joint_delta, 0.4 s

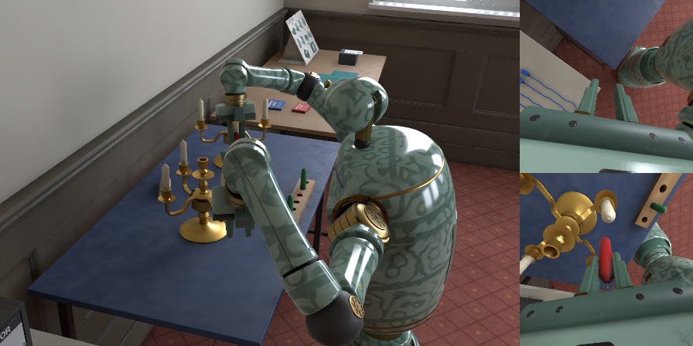R joints 125 51 -90 100 -108 126 69, 481 -241 302, -9 14 -99, -87 -48 1, 20. L joints 139 88 -78 118 -101 138 105, 334 351 383, 14 -41 -90, -94 -34 1, 26. Torso joints 228. Base. Camera 126 1275 985, 16 -88 -45, -98 -20 3

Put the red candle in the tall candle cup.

R527316465235490529399492 L500500500500501499501500 B500500500
